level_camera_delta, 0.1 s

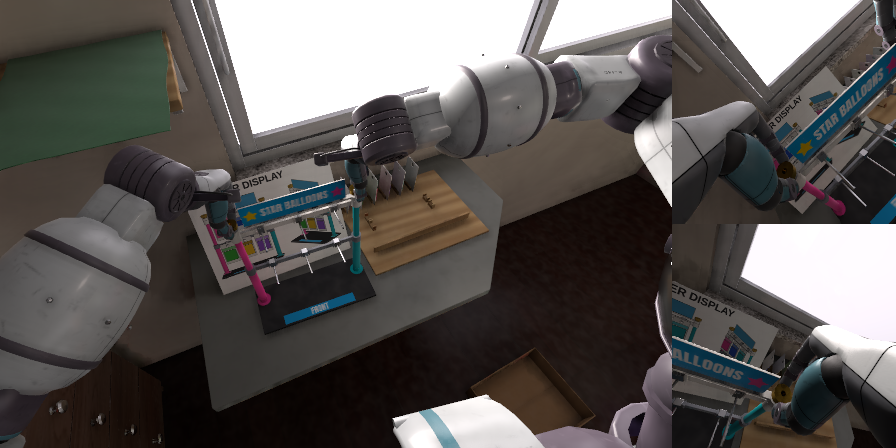R 20 522 537, 0 100 0, -13 0 99, 12, tips 20 35 153, 23 79 154, 8 55 80. L -248 520 444, 0 100 0, 8 0 -100, 12, tips 24 -34 153, 24 -78 155, 9 -55 80. Base. Camera 865, -4 77 64, 100 5 0

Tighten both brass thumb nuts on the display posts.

R499500501500470500501t500500500i500500500m500500500 L500501500500469500501t500501500i500499500m500501501 B500500500
